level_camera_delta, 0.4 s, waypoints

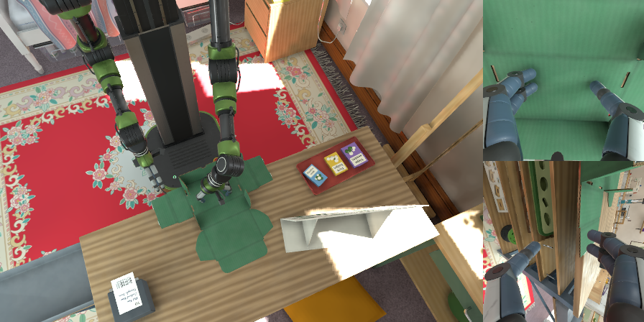R -317 1336 517, 41 59 -70, 30 -81 -51, 70, tips 0 -44 146, 12 43 146, -12 43 146. L -88 1319 465, 1 100 0, -92 1 -39, 80, tips 0 49 145, 12 -48 147, -12 -47 146. Base. Camera 2198, 1 91 42, 100 -1 0

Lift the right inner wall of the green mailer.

R487553478493500495501i500501499m500500500 L500509501500500501485t500499501i500503500m500505501 B500500500
